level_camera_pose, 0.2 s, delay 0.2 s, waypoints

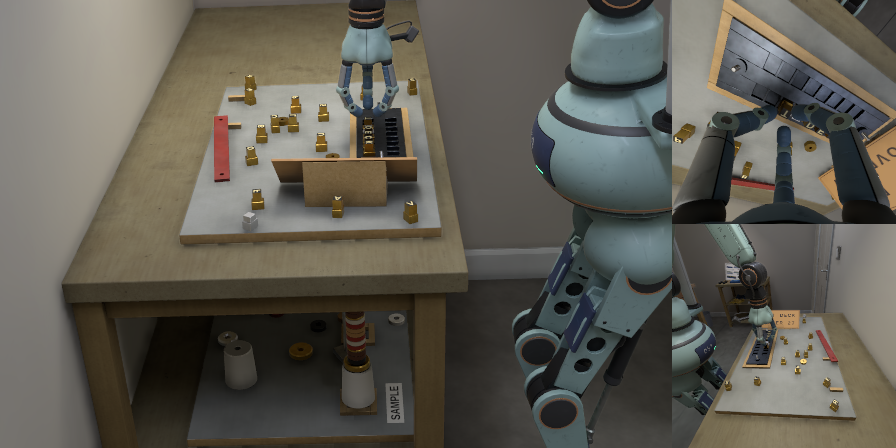R 28 648 1576, -1 100 0, -3 0 -100, 21, tips 0 -18 146, 16 9 147, -17 10 147. Base. Camera 722, -2 49 87, 100 4 0
R507662644499600500497500400021t500500500i500500500m500500500 B500500500

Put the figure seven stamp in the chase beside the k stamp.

R507661650498600500456500410028t500496501i503502500m498501500 B499500500
